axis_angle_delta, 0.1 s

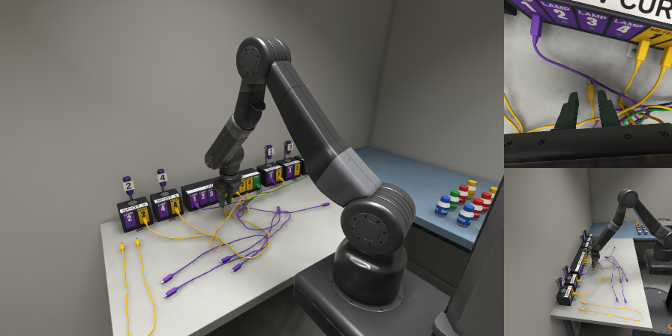R 614 95 56, 19 7 -98, 31 -95 0, 27. Base. Camera -173 452 585, 78 -48 -40, -53 -85 -2

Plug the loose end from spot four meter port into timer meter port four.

position: -0.1 -0.3 -0.1; rotation: -0.81 0.37 -0.46 0.2
base: 0.0 0.0 0.0
